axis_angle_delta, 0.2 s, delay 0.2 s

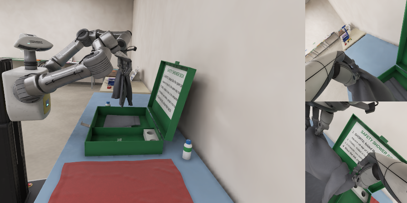R 588 -73 407, -1 0 -100, 100 6 -1, 0, tips 18 48 132, 26 62 136, 4 61 136, -11 54 132. L 633 140 409, 0 0 -100, -20 -98 0, 0, tips 19 -52 131, 26 -65 136, 5 -62 135, -11 -57 132. Base. Camera 344 -1247 557, 35 90 -26, 94 -34 8

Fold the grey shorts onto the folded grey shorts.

right position: 2.4 -0.5 0.0; rotation: 0.21 -0.95 -0.24 0.3; thumb: 0.5 3.6 -2.2; index: -0.6 -2.8 -1.3; middle: 0.1 -1.5 -0.8; ring: 0.0 0.0 0.0
left position: 2.4 -0.5 0.0; rotation: 0.37 -0.92 -0.13 0.3; thumb: 0.4 -3.3 -2.1; index: -0.5 2.8 -1.4; middle: 0.0 1.3 -0.6; ring: 0.0 0.0 0.0
base: -2.4 0.3 0.0
